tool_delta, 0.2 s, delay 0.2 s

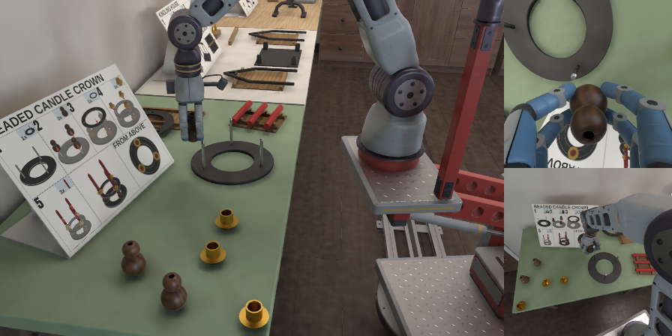R -149 509 1016, -1 100 0, 13 0 -99, 29, tips 19 -21 146, 18 23 146, -18 21 146, -18 -21 146. Base. Camera 644, 0 52 86, 100 0 0

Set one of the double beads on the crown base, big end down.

R507473490500500502485t500508498i500486495m500488497r500513496 B500500500
